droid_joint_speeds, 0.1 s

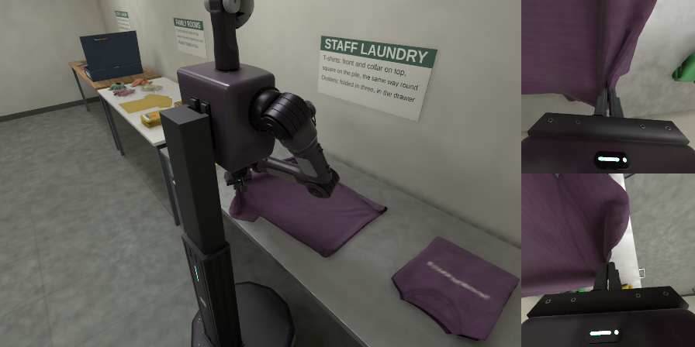R joints 31 7 -100 101 -25 -61 60, 171 200 920, 15 47 -87, -95 31 0, 3. L joints 74 16 -105 52 -66 -20 128, 609 207 921, 18 27 -95, -4 96 27, 4. Torso joints 902. Base. Camera -429 -747 1693, 52 66 -54, 77 -64 -4

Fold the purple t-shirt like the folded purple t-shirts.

[0.16, -0.16, -0.29, -0.50, 0.44, 0.77, -0.37, 0.95, -0.18, -0.06, -0.15, -0.35, 0.29, -0.04, -0.27, 0.98, 0.000, 0.000, 0.000, 0.00]
